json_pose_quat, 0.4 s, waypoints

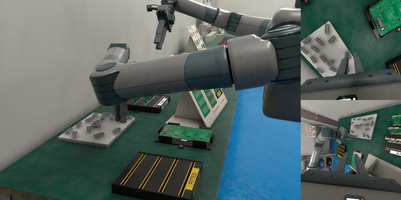R 622 -244 337, -11 70 -71, 11 -70 -71, 30. L 653 17 73, -1 0 -100, -97 24 1, 20. Base. Camera 27 980 516, 44 -85 -30, -89 -46 1
{"right": {"position": [0.622, -0.244, 0.337], "rotation": [0.383, -0.920, -0.074, 0.031], "gripper": 0.030}, "left": {"position": [0.653, 0.017, 0.073], "rotation": [0.002, 0.614, -0.789, -0.002], "gripper": 0.020}, "base": [0.000, 0.000, 0.000]}

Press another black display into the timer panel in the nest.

{"left": {"position": [0.669, 0.025, 0.065], "rotation": [0.001, 0.729, -0.685, -0.002]}}
